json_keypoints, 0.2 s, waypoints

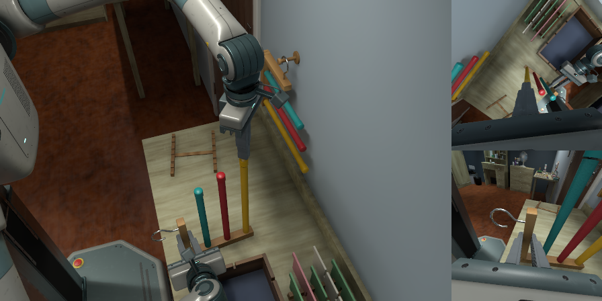R 410 -194 113, -9 89 -45, 99 10 0, 19. L 589 -171 372, 0 0 -100, -63 -78 0, 0. Base. Camera 428 -739 1029, 14 66 -74, 96 -27 -6
{"right": {"points": [420.5, -300.4, 166.2, 390.1, -195.5, 112.6, 429.2, -191.5, 112.6]}, "left": {"points": [589.0, -170.8, 491.7, 583.0, -178.5, 371.7, 595.5, -162.9, 371.7]}, "base": [0.0, 0.0, 0.000]}

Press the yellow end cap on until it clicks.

{"right": {"points": [420.7, -300.3, 165.7, 399.8, -194.6, 111.9, 419.7, -192.6, 111.9]}, "left": {"points": [589.2, -170.1, 488.6, 583.2, -177.8, 368.6, 595.7, -162.2, 368.6]}, "base": [-0.1, -0.1, 0.000]}
